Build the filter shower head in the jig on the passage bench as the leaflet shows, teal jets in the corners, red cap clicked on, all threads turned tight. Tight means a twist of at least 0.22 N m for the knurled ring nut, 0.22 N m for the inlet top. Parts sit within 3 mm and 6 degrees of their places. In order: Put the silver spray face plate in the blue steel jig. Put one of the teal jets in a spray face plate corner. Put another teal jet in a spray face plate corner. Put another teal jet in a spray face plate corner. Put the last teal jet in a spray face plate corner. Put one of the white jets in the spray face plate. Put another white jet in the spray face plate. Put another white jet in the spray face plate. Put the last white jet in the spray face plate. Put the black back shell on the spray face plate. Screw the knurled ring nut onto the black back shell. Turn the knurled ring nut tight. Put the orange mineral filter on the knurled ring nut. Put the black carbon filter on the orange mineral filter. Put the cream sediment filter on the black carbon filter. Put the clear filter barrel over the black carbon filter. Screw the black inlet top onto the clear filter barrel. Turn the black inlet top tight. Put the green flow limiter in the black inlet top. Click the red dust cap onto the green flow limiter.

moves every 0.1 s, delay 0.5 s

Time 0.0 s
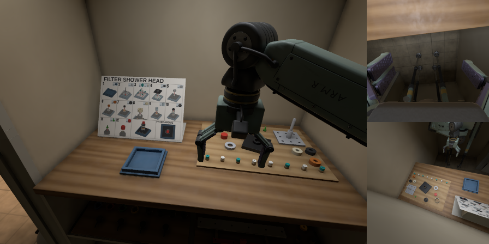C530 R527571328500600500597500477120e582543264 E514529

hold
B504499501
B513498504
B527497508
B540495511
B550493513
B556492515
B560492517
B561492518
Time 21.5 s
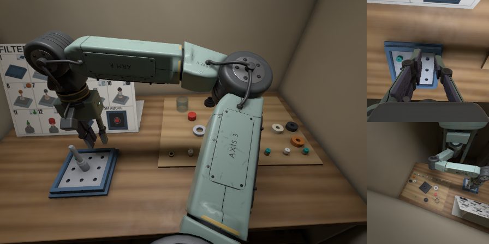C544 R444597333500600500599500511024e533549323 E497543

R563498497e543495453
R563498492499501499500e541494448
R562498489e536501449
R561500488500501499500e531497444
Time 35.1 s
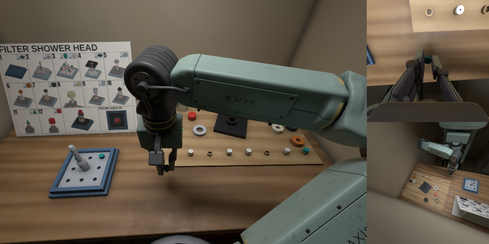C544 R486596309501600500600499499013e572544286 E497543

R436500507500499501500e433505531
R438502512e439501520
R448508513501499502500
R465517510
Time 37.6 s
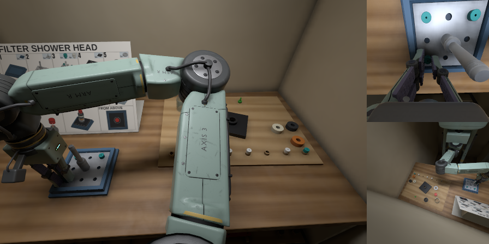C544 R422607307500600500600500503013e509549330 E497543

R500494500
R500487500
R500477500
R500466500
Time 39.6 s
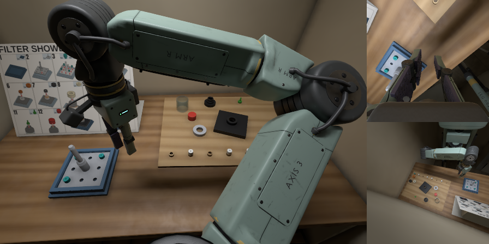C544 R474582315499600500560501420024e564544299 E497543

R559507509500531499500e514499449
R558506508500532499500e510500454
R558506509500533499500
R560507509500534499500
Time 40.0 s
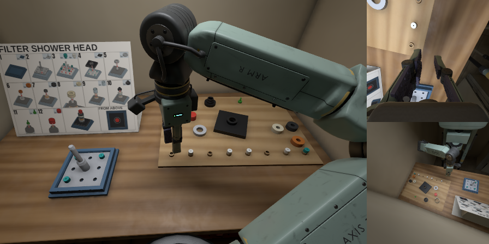C544 R501585319499600500516500401024e580550276 E497543

R562507509500534499500
R563507509500534499500
R563507510501533499500
R565508510501534499500
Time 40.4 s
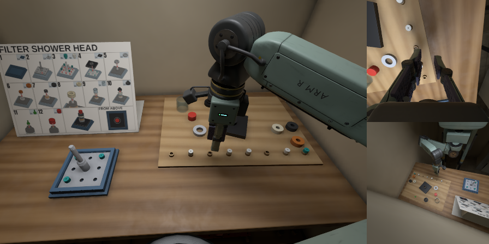C544 R527587323499600500470499405024e585551256 E497543

R563508509500533499500
R564508510500534499500
R559509509500533498500
R553511508500531498500
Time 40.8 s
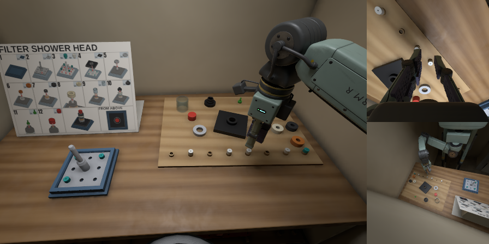C544 R553590328499600499427499431024e586552246 E497543

R540517507501521499500
R523522505501510499500
R509519503
R502513501
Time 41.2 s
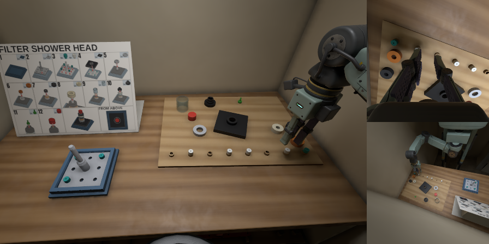C544 R581593332499600500403499475024e586552244 E497543

R500506500500500499500
hold
hold
hold
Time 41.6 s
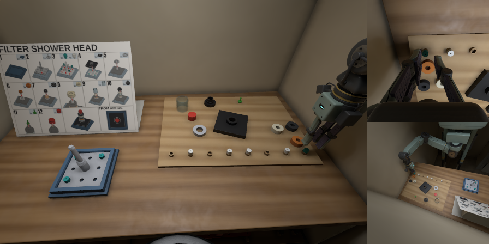C544 R595601334499600500400499501024e587556246 E497543

R500504500
R500508500
R500510500
R500509500
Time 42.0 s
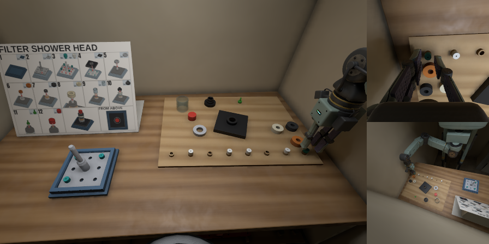C544 R595603334500600500400500501024e587556245 E497543

R500505500
hold
hold
R500500500500500500486
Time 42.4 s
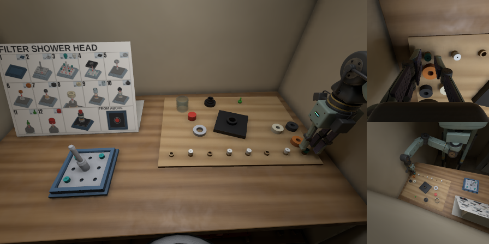C544 R595606334500600500400500501024e587557245 E497543

hold
hold
hold
hold
hold
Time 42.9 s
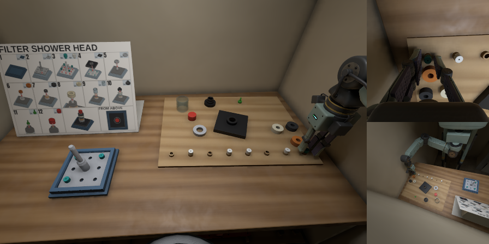C544 R595607334500600500400500501024e588558245 E497543

R500495500500500500497
R500487500500500500497
R495479500500498500497
R487476498500494500497
R475480496500486500506
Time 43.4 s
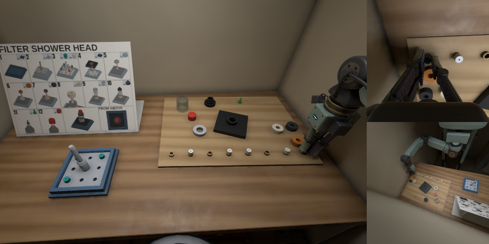C544 R595607334500600500400500501013e588558245 E497543

R462488494500476500500
R453496493500469500500
R448499492499467501500
R446500492499467501500
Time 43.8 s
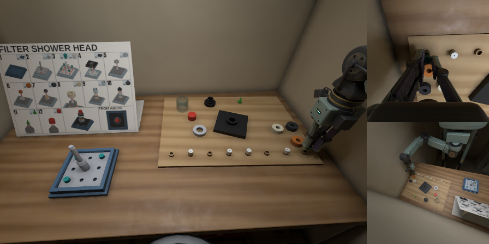C544 R593600334500600500400500498013e587554245 E497543

R446500492499468501500
R446500492499467501500
R446500492499467501500
R445500491499467501500
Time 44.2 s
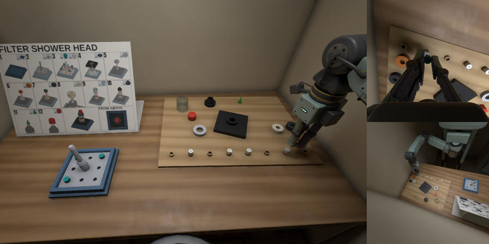C544 R574596331501600500410501457013e586554243 E497543

R445500492500467501500e497492517
R443500492500467501500e494484519
R440499491499467501500e494488528
R440499491499467501500e494496537
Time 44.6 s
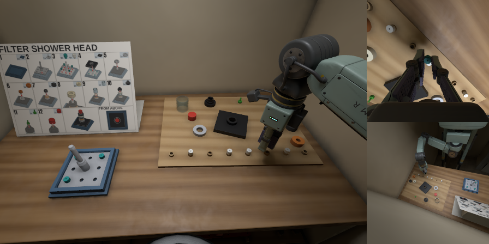C544 R551596327501600500441501419013e587555247 E497543

R442500492499467501500e493499542
R447500492500467502500e490500542
R449500492500466502500
R451500493500467501500
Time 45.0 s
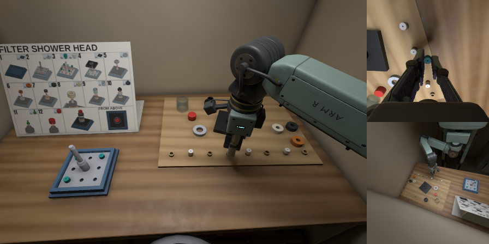C544 R527596323501600500485501401013e585551256 E497543

R449500493499467500500
R449499493499468500500
R447499492500467501500
R447500492500467501500e462505553
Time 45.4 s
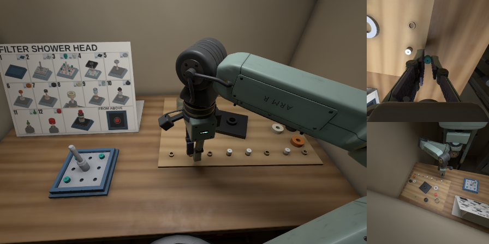C544 R503596319500600501535500406013e580550274 E497543

R446500492500467501500
R447500492499468501500
R446499491500467501500
R447500492500467501500
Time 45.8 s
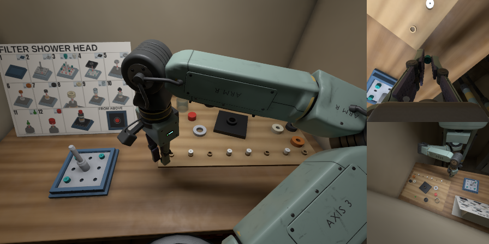C544 R481596315501600500575499434013e568548296 E497543

R452503493500468501500
R462509495500475501500
R475517497501486501500
R486519498500494501500
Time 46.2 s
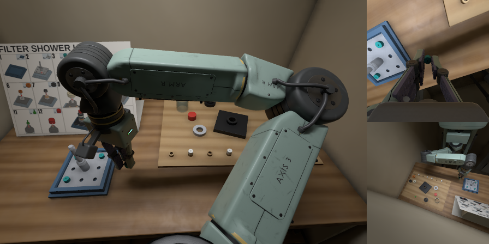C544 R458595311501600500598499478013e546549316 E497543

R494515499
R499508501
hold
hold
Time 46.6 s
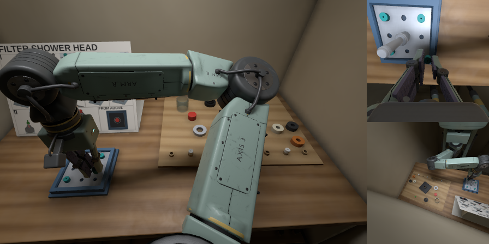C544 R442598308501600500599499513013e531550325 E497543

hold
R500501500
R500503500
R500504499
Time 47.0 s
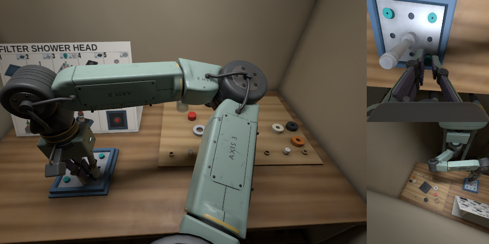C544 R440604308500600500599500516013e528553327 E497543

R501504499
R501505500
R500505500
R500503500
R500501500
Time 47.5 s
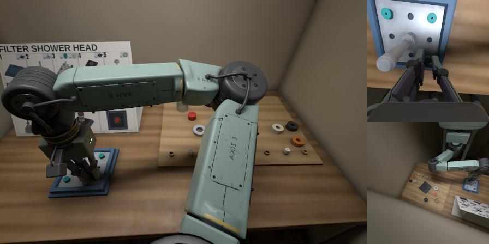C544 R440605308500600500599500515013e528554327 E497543

hold
hold
R500501500501500500511
hold
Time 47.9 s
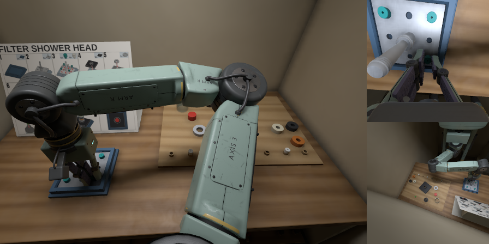C544 R440606308500600500599500516013e528555328 E497543

hold
hold
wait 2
R500498500
R500492500
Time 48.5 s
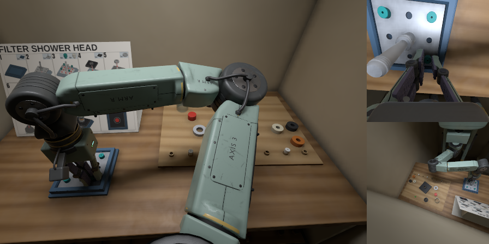C544 R440606308500600500599500516019e528554327 E497543

R503485502
R510479504
R524480508
R539487513499501500500
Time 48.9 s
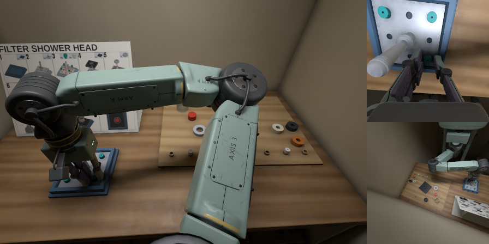C544 R440606308500600500599500516023e528554327 E497543

R550494517499502499500e550510478
R554497519500502499500e554499466
R555498519500502499500e553499461
R557498519500502499500e550495454
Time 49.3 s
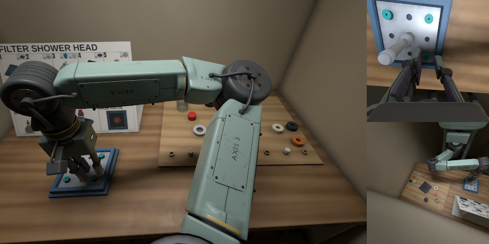C544 R443599309500600501599500516024e533552325 E497543

R556498519500502500500e542499455
R555498519500502499500e537495453
R554500519500502499500e530499457
R553501518500502499500e525498458
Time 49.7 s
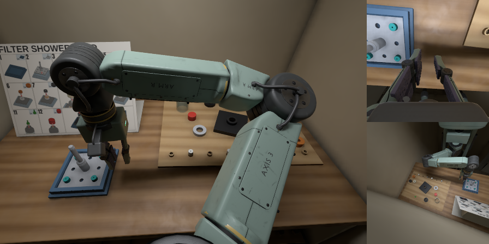C544 R465596317500600500599500513024e556555312 E497543

R544507515e518497465
R529516510e512502478
R514519505
R505515503
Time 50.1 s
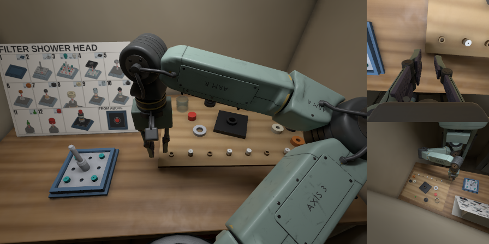C544 R489596326500600500600500510024e573554292 E497543

R501508501
R499503500500501500500
hold
R500500500
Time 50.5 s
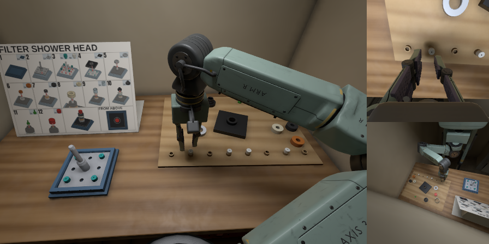C544 R505600331500600500600500509024e579556282 E497543

hold
R500502500
R500506500
R500509500
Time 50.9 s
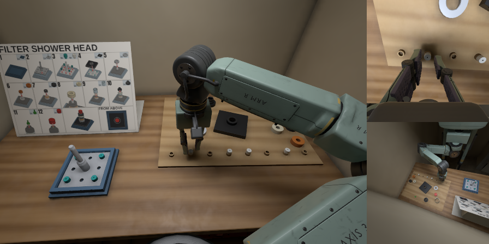C544 R505603332500600500600500508024e579557282 E497543

R500510500
R500508500
hold
hold
hold
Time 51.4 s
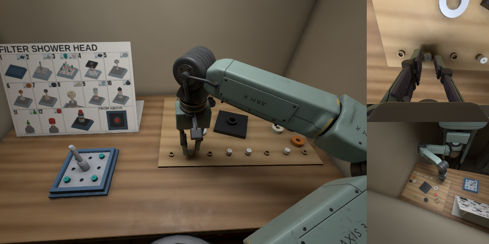C544 R505604332500600500600500508024e580557282 E497543

R500500500500500500486
hold
hold
hold
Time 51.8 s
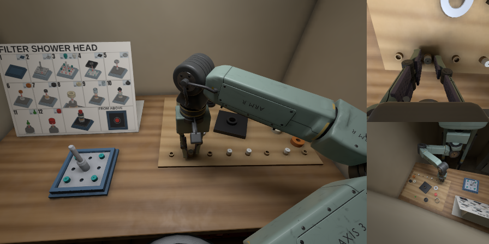C544 R505608332500600500600500508024e580559282 E497543

hold
hold
R500495500500500500496
R500487500
R494479501500499500500
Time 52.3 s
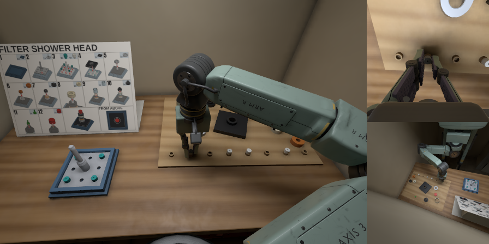C544 R505608332500600500600500508014e580559282 E497543

R484474505500498500500
R468479510500497500500
R451489514500495500500
R441497515500494500500e461482546
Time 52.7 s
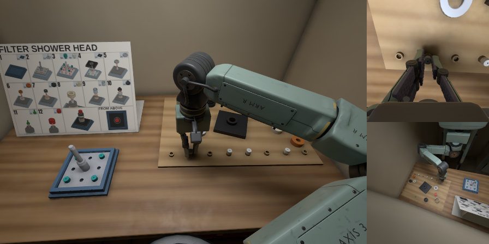C544 R505605332500600500600500508013e580558282 E497543

R437499513501494500500
R437499508501494500500
R435499501501493501500
R436499492501493501500e452502537
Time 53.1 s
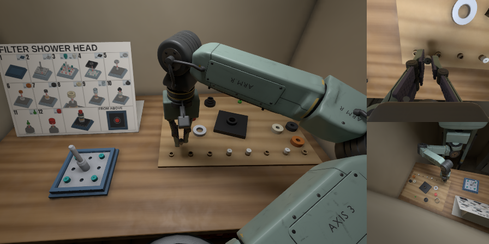C544 R492597335500600499599500513013e571551294 E497543

R439499484500494501500e453508534
R440501479500494501500
R442502477500494501500
R453507480500495501500
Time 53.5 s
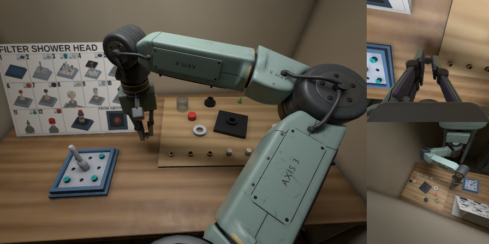C544 R465596338501600500598499522013e550545312 E497543

R468517485500497501500
R483521492500498501500
R494515497
R499508500
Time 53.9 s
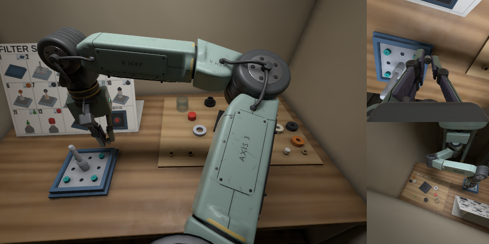C544 R439596330501600500595499531013e528545324 E497543

hold
hold
hold
R500501500
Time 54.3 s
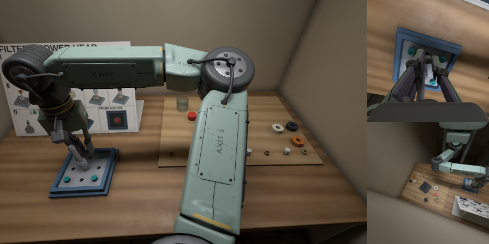C544 R429603325500600500594500534013e520547327 E497543

R500503500
R500505500
R500505500
R500505500
R500504500
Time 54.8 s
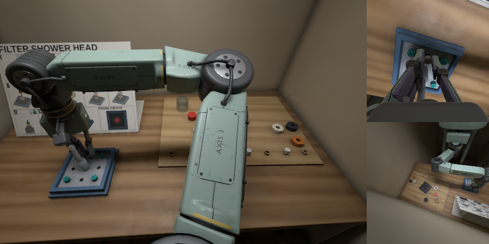C544 R430604325500600500594500534013e520548327 E497543

R500503500
R500502500
hold
hold
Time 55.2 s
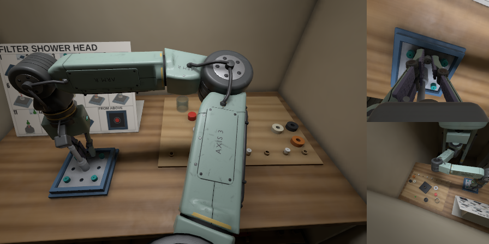C544 R430606325500600500594500534013e520549328 E497543

R500500500500500500511
hold
hold
hold
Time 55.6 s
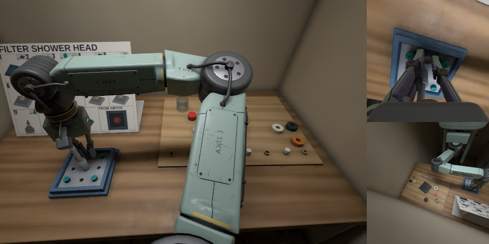C544 R430607325500600500594500534013e520549328 E497543

hold
hold
R500497500
R500491500
R504484503
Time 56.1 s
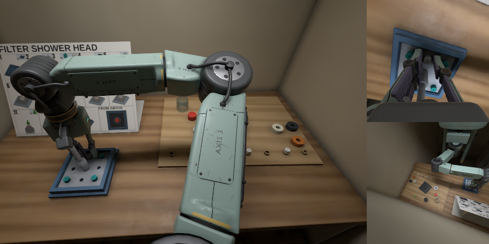C544 R430607325500600500594500534025e520549328 E497543

R512478509500501500500
R526480517500502500500
R542488526500504500500
R554495526500505500500
R562498519500505499500
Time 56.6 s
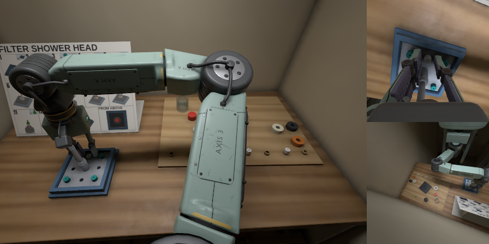C544 R430605325500600500594500534025e520548328 E497543

R564499509500505499500e553505471
R566499503500506499500
R567498498500506499500
R566499495500505499500
